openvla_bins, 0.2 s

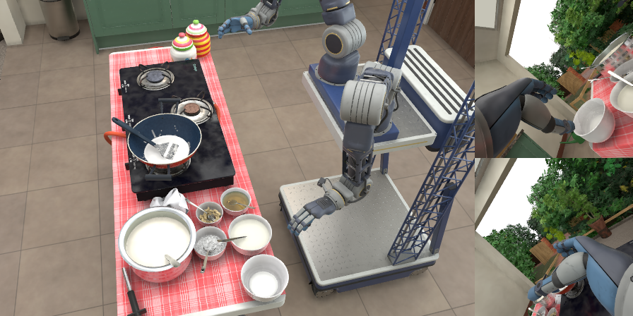R -8 -437 1512, -5 66 -75, -100 -6 1, 81, tips 13 -10 103, 18 89 104, 3 90 105, -11 90 102. L 178 201 1273, -54 80 28, 60 13 79, 60, tips 13 -3 104, 18 -76 105, 3 -76 106, -11 -76 102. Camera 1247, 1 -69 -73

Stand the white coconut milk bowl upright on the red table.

128 128 128 128 128 128 255 128 128 128 128 128 128 128 128 128 128 128 128 129 127 127 128 127 129 190 128 128 128 128 128 128 128 128 128 128 128 128
